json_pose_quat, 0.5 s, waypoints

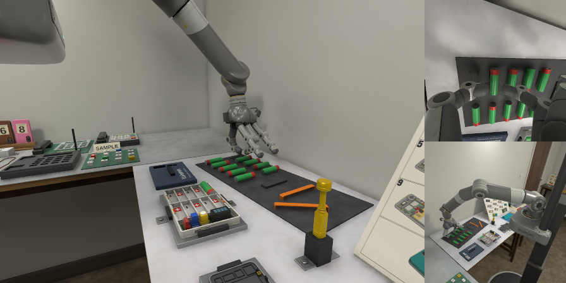R 655 214 35, 0 -18 -98, 2 -98 18, 24, tips 0 -25 158, 30 125 157, 0 23 160, -30 122 159. Camera 184 -407 270, 47 85 -24, 87 -49 -3
{"arm": {"position": [0.655, 0.214, 0.035], "rotation": [0.089, 0.996, 0.012, -0.002], "gripper": 0.024, "thumb": [0.000, -0.025, 0.158], "index": [0.030, 0.125, 0.157], "middle": [0.000, 0.023, 0.160], "ring": [-0.030, 0.122, 0.159]}}

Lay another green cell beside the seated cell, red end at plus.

{"arm": {"position": [0.656, 0.213, 0.029], "rotation": [0.085, 0.996, 0.011, 0.003], "thumb": [0.000, -0.024, 0.158], "index": [0.030, 0.124, 0.158], "ring": [-0.030, 0.125, 0.156]}}
